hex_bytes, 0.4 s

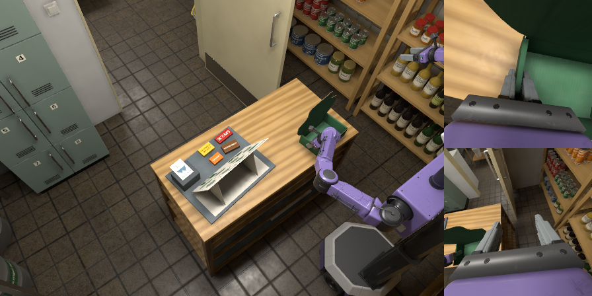R 938 1255 1349, -48 57 67, 81 0 58, 70. L 479 1675 1068, -30 90 32, 73 0 68, 17. Base. Camera 2583, -2 85 53, 100 2 0

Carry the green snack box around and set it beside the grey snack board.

8008008008008008004107F77FF7FB8007FF800E9C800800800
